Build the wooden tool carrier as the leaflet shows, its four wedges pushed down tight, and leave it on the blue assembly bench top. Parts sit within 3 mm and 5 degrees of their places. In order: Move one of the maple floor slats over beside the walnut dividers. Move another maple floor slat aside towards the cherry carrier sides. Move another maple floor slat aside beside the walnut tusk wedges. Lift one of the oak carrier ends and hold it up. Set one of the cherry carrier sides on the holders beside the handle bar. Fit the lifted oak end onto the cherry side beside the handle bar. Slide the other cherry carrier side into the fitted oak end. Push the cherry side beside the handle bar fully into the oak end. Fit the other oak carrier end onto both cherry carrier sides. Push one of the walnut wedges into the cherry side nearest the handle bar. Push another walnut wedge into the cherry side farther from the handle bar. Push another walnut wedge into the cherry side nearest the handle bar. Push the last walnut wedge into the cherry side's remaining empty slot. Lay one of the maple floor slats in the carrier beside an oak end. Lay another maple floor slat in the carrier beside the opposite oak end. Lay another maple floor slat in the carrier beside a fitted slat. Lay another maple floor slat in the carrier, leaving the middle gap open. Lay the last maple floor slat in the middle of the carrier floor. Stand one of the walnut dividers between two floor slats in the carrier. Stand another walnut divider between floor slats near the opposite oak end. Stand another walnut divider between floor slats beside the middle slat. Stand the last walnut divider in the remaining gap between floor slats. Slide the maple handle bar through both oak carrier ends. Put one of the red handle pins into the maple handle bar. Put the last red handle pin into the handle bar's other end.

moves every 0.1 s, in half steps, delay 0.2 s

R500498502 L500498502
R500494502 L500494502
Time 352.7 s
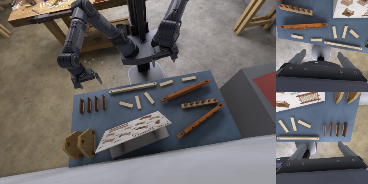C565 R412666338500600500403500476110e417601416 L522659365500600500403500476110e551598438

R501482504e500484498 L501484504e500484500
R503466503e500466500 L501468504e500466500
R503452503e500454500 L503452503e500454500
R500444502e501454498 L502444501e500454498
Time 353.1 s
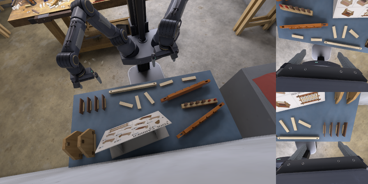C565 R412663338500600500403500476110e417598417 L522655365500600500403500476110e551595438

R500444502e501454498 L500444502e500456498
R500450502e500456498 L500452502e500458498
R503452503e500458498 L501454504e500458498
R501456504e500458498 L503456503e500458500
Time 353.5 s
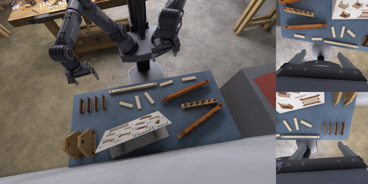C565 R412652338500600500403500476110e417589416 L522644365500600500403500476110e551585438

R501458504e500458498 L503458503e500458500
R500456502e500458498 L500458502e500458498
R502458501e501458498 L500460502e500458498
R502468501e501458498 L501468504e500458498
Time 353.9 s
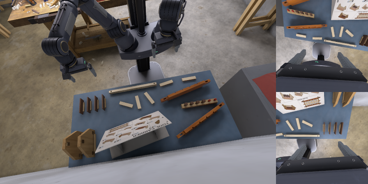C565 R412644338500600500403500476110e417582417 L522637365500600500403500476110e551579438

R503482503e500472498 L503482503e500472500
hold
hold
hold
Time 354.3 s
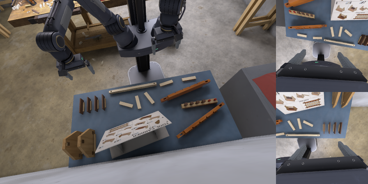C565 R412639338500600500403500476110e417574416 L522631365500600500403500476110e551571438

R500496502
L501498504
B505495497
B515486492
B526474486
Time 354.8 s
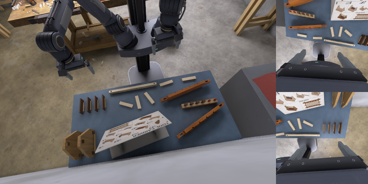C565 R412639338500600500403500476110e417574416 L522631365500600500403500476110e551571437

B535465482
B540460479
B539462479
B534466481
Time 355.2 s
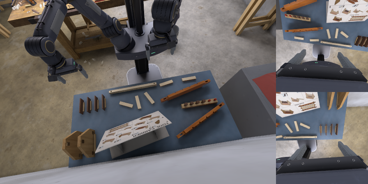C565 R398639328500600500402500480110e405574404 L510631350500600500402500480110e539571418

B525476487
B513487493
hold
hold
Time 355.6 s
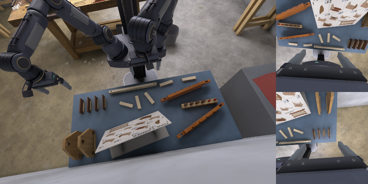C565 R382640317500600501401501485110e394574395 L494632333500600500401500485110e530571404

hold
hold
hold
hold
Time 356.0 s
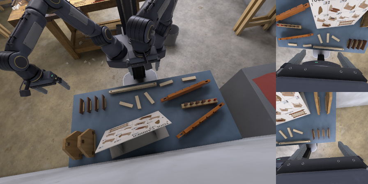C565 R382639318500600500401500485110e394574394 L494631334500600500401500485110e529571404

hold
R516514506500494500460
R533536508500486500460
R556564511500476500460
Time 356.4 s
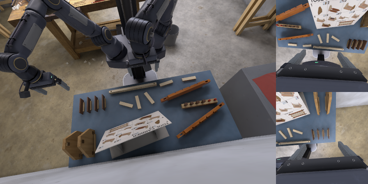C565 R382639317500600500401500485110e394574394 L494631333500600500401500485110e529571403

R569582514498470500500
R580594517500466500500
R587600518500462500460
R586600516500462500460
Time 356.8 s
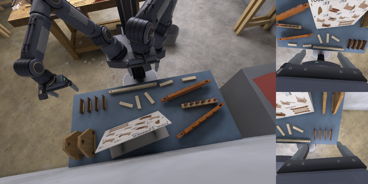C565 R394654319500600500406500467088e395574394 L494631333500600500401500485110e529571403

R589602517500462500468
R587604518500462500500
R587602518498462499500
R585600518498464499500
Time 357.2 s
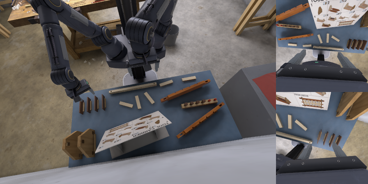C565 R409673321500600501416500446069e396576388 L494631333500600500401500485110e529571403

R587600518500464498500
R584600516500464500500
R586602516500462500500
R584600516498462500500
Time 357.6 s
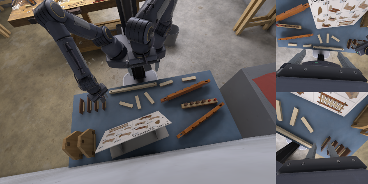C565 R429697325500600500436500423038e403584371 L494631333500600500401500485110e529571403

R584600516498462499500
R576588514500468498500
R561572512500474500500
R544552510500480500500
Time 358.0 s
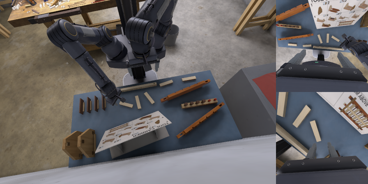C565 R446718328500600500459500409038e416595355 L494631333500600500401500485110e529571403

R529532507498488499500
R514514505498494499500
R505504503500498500500
hold
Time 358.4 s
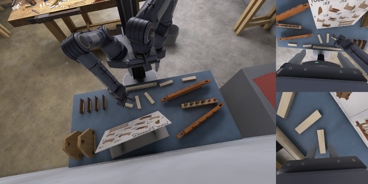C565 R455728329500600500470500405038e424601351 L494631333500600500401500485110e529571404

hold
hold
hold
R499496502
R499496504
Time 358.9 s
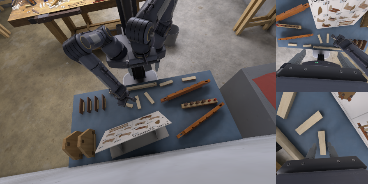C565 R455728329500600500471500404038e424601350 L494631333500600500401500485110e529571403

hold
hold
hold
R500512502
R500524502
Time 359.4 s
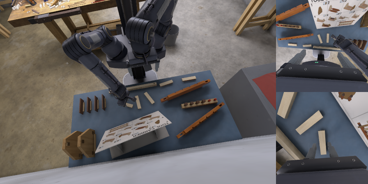C565 R455728329500600500471500404038e424601351 L494631333500600500401500485110e529571403

R500536502
R500540500
R500534500
R500522500
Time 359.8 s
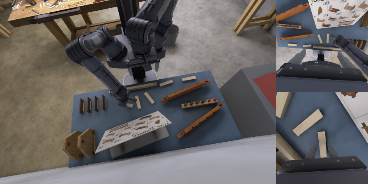C565 R455735329500600500471500404038e426605348 L494631333500600500401500485110e529571403

R500510502
hold
hold
hold
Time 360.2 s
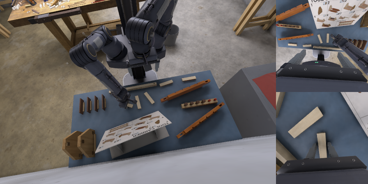C565 R455738329500600500470500404038e428608346 L494631333500600500401500485110e529571404

R499498502500500500462 L500500502500500500460
L500500502500500500460
L500498502500500500460
L500498502500500500460
L500498502500500500460
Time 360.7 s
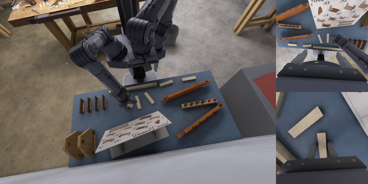C565 R455738329500600500470500404031e428608346 L494632333500600500401500485093e529571403

L499500502500500500466
hold
hold
L501498504
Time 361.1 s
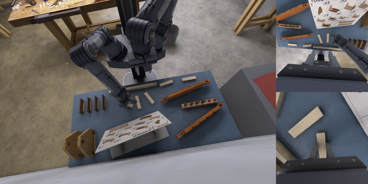C565 R455738329500600500470500404025e428608346 L494632333500600500401500485037e529571403

hold
R500488500 L503510503
R498468500498502500500 L505530505498498499500
R477454498498516500500 L508562508496498499500
R445454495500538500500 L506592509492498500500
R415460490502556500500 L504616507492498500500
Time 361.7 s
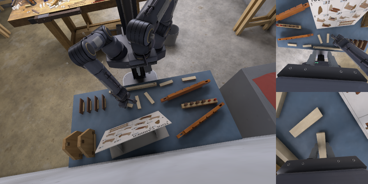C565 R454734329500600499469500405025e426603349 L495636334501600499401500484037e530571404

R400464488500566500500 L497628505494496499500
R400478486500570500500 L491632504494496499500
R410500487500572500500 L484630502494498499500
R429520487500570500500 L482628500494498499500
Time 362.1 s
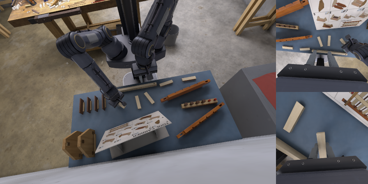C565 R440727327500600500439500421025e416598353 L495657334501600495402500483037e530571402

R452532487500568500500 L481628498496498499500
R470536489500560502500 L477628498496498499500
R482536492500550502500 L473628498494498499500
R488532495498532500500 L467628500494498499500
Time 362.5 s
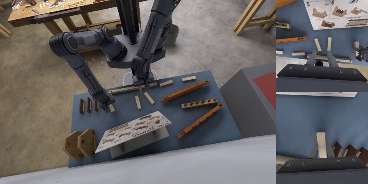C565 R423731324501600500406500465025e411601352 L491687334502600492402500481037e519579388

R496528499498514500500 L461624499492498500500
R500518502500504500500 L457614500491496498500
R502506501 L457594500491496498500
L463570501494498499500
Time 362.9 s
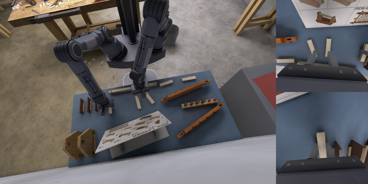C565 R421738323500600500401500485025e412606348 L484714333503599487402500479037e503592376

L475544500
L486522501496500501500
L494508501
hold
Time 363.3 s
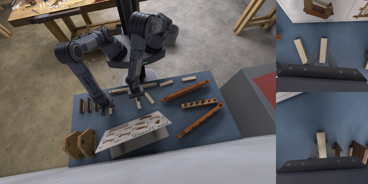C565 R421738323500600500401500485025e412606348 L477727333504599484403500477037e493600374

hold
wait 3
L503496503
hold
hold
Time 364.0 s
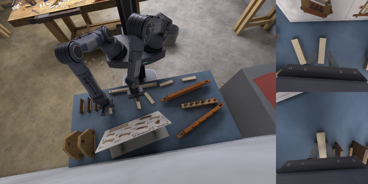C565 R421738323500600500401500485025e412606348 L476728333504598483403500477037e492600374

hold
L502512501
L504526499
L503536495
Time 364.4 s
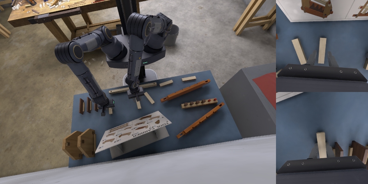C565 R421738323500600500401500485025e412606348 L476728333504598483403500477037e491601374

L502538493
L503534495
L503522497
L502510501
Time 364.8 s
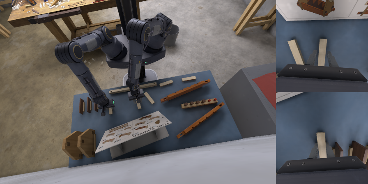C565 R421738323500600500401500485025e412606348 L477736332504598483403500477037e489607371

L500502502
hold
hold
R500498502500500500513 L500498502500500500463
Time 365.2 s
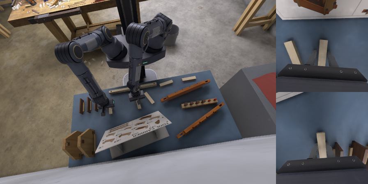C565 R421738323500600500401500485025e412606348 L477738332504598483403500477037e489608370

hold
hold
hold
hold
hold
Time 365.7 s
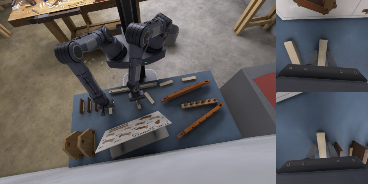C565 R421738323500600500401500485038e412606348 L477738332504598483403500477025e489608370

R502496501 L502496501
R502480501 L506480501
R502458501 L514462499
R500428498498500500500e480452538 L538442495
R496410493 L567432490500502500500
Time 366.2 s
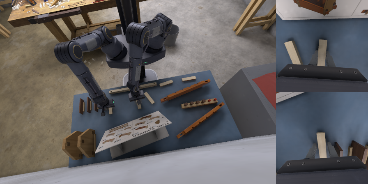C565 R421737323500600500401500485038e412605349 L477737332504598483403500477025e489607370

R488398476498500500500 L591426486
R477394456496500499500 L605426482500502500500
R460400438494500499500 L613434482500502500500
R443416430494500499500 L615448482500504498500
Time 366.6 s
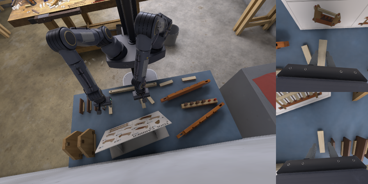C565 R420717319500600499401500485038e406591361 L491722329503598483402499478025e508594373

R431428420491500498500 L623464480
R426436417491500498500 L625478479500504500500
R422444418489500499500 L620496470
R422448418489500499500 L618514459500502500500
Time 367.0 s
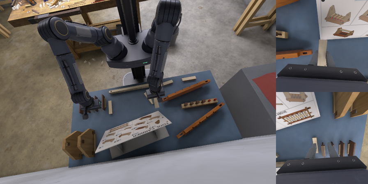C565 R407700304501600493401500485038e398590366 L516712324503598483402500481025e530589376

R419452415489500499500 L603532440500502498500
R421456412492500500500 L587546425500504498500
R420462409492500500500 L565560412
R428468409489500499500 L544566413498502500500
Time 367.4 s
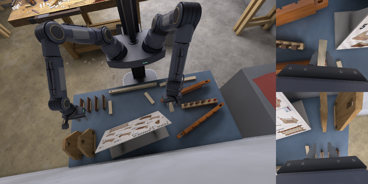C565 R393691289502599487401500485038e394593364 L536715316503598483402500482025e542595373

R436474417 L525574434498502500500
R450482430492500500500 L512574464
R466488447 L502560485
R479494466 L501538496
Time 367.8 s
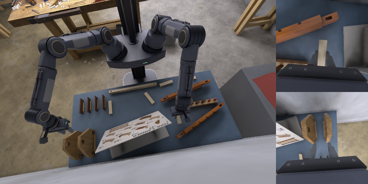C565 R377685270503598482401500485038e390606355 L547728299503599483401500484025e549613363

R492496485 L500516502
hold
R500496502498500500500
hold
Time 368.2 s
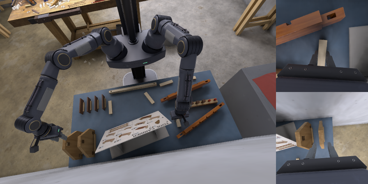C565 R372684262503598480401500484038e391617349 L547738297503598483401500485025e549621360

hold
hold
R503498503
R503496505 L500500502
hold
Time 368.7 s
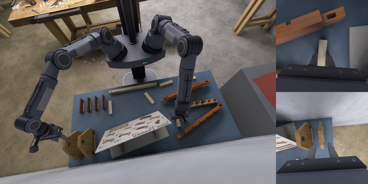C565 R372684262503598480401500484038e391617349 L547738297503598482401500485025e549621359

hold
hold
L500498502500500500513
hold
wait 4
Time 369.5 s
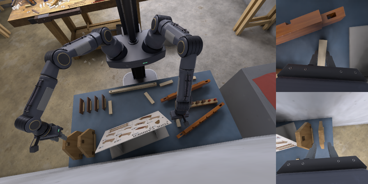C565 R372683262503598480401500484038e391616350 L547738297503598483401500485025e549621359

hold
hold
L500496502
L498478507500504500500
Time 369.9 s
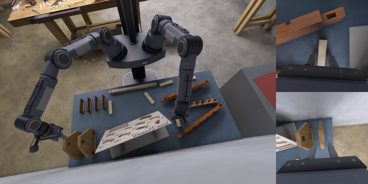C565 R372683262503598480401500484038e391616350 L547738297503598483401500485038e548621359

L493456514500514500500e517468518
L482432529500536500500
L471420542500558500500
L461414549500570500500
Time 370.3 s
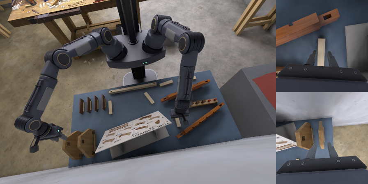C565 R372683262503598480401500484038e391616350 L545730299501598482400500496038e551615363

L459418549500572502500
L455422550500574502500
L451426551500574500500
L445432553502574500500
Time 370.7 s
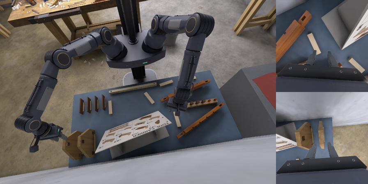C565 R372683262503598480401500484038e391616350 L538715308493598483408500539038e556604371

L445440553502572500500
L441452554500572502500
L437464555500572502500
L437482553500572500500
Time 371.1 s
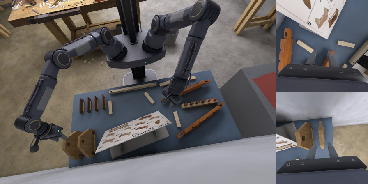C565 R372683262503598480401500484038e391616350 L525701320486598490446500584038e561595382

L442500547500572500500
L447520544500572500500
L453534543502574500500
L456546538500572500500
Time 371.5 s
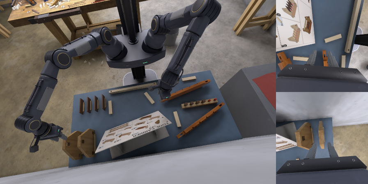C565 R372683262503598480401500484038e391616350 L513700330483599499495500600038e562596381

L459556535500570502500
L461566534500574502500
L466570531500572500500
L470576530500570500500
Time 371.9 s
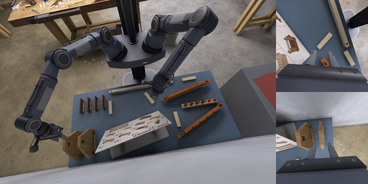C565 R372683262503598479401500484038e391616350 L505710336484598507539500592038e561602375

L474572527500562500500e483564457
L480556519498548500500
L487536514498530500500
L496516507500514500500
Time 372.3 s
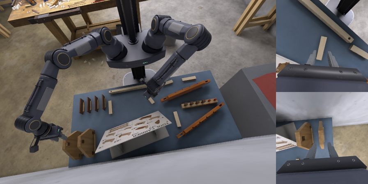C565 R372683262503598480401500484038e391616350 L498726342490598514579500561038e556617364

hold
hold
hold
L500510502
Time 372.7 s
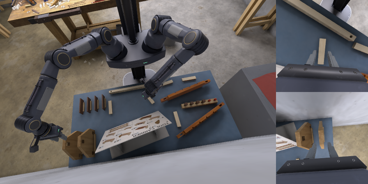C565 R372683262503598480401500484038e391616350 L498728343491598515583500556038e555619363

L499524504
L498536507
L498540507498500500500
L499534506
L499522504
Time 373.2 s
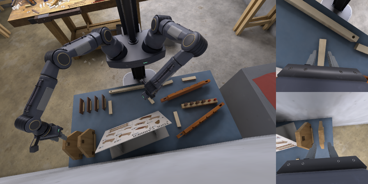C565 R372683262503598480401500484038e391616350 L497733343491598515583500556038e554622361

hold
L500502502
hold
hold
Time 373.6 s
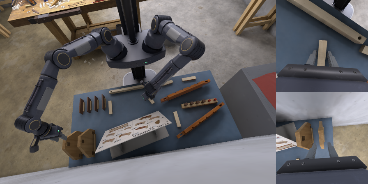C565 R372683262503598480401500484038e391616350 L497738344490599514583500556038e553625360

L502498501500500500462
hold
hold
hold
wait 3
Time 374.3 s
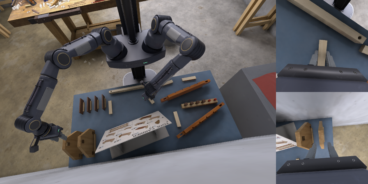C565 R372683262503598480401500484038e391616350 L497738344490598514583500556025e553625360

hold
L500488502
L500468502
L507442496500498500500
L518422489500494500500
L537422468500484500500
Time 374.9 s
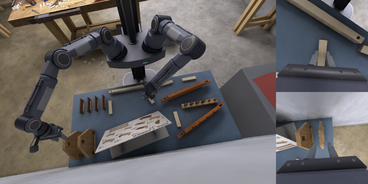C565 R372683262503598480401500484038e391616350 L497735344490599514583500556025e553623360

L564442443500472500500
L587468427500464500500
L598480420500460500500
L602486421500456500500
